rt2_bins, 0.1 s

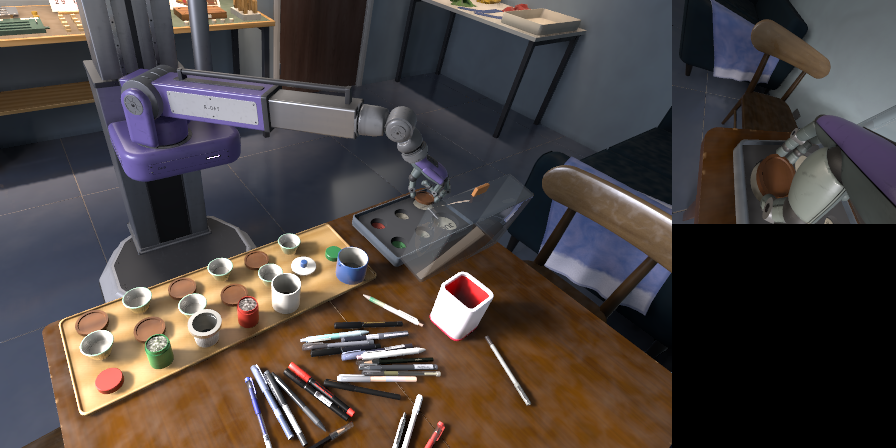R 626 533 47, 0 0 -100, 62 78 0, 47, tips 15 15 122, 24 77 123, 6 77 123, -8 29 64, -17 31 57. Base. Camera 1216 -217 682, -61 47 -64, 54 84 10

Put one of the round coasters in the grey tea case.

0 128 128 126 128 128 128 168 128 128 128 128 128 128 128 128 128 128 128 128 128 128 128 128 128 128
